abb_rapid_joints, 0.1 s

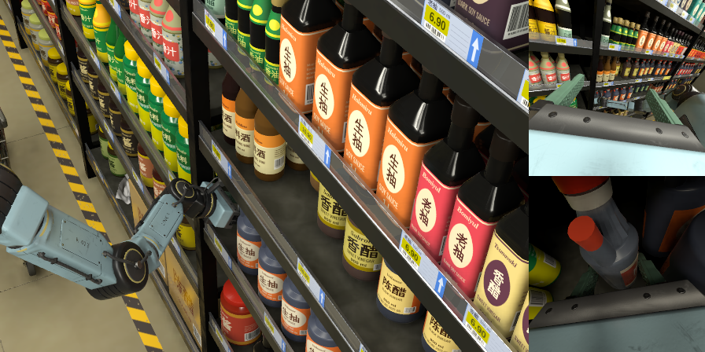R joints 21 24 -18 63 -27 -49 -106, 570 -483 70, 61 -59 -53, -69 -72 2, 67. L joints 52 23 -6 137 -92 75 10, 324 62 632, 24 -97 -7, -97 -24 0, 110. Torso joints 446. Camera -690 -909 1356, 71 22 -66, 31 -95 1
T_ROB_R: MoveAbsJ [21.3,24.3,-17.6,63.5,-27.4,-49.4,-106.4], vmax, fine, tool0;
T_ROB_R: g_MoveTo 67.0;
T_ROB_L: MoveAbsJ [52.1,23.2,-5.8,137.1,-91.5,75.3,10.4], vmax, fine, tool0;
T_ROB_L: g_MoveTo 110.0;
Set_torso [445.6];

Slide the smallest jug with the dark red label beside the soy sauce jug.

T_ROB_R: MoveAbsJ [17.3,22.5,-15.6,69.4,-30.6,-54.3,-105.4], vmax, fine, tool0;
T_ROB_R: g_MoveTo 57.1;
T_ROB_L: MoveAbsJ [52.1,23.2,-5.8,137.2,-91.5,75.3,10.5], vmax, fine, tool0;
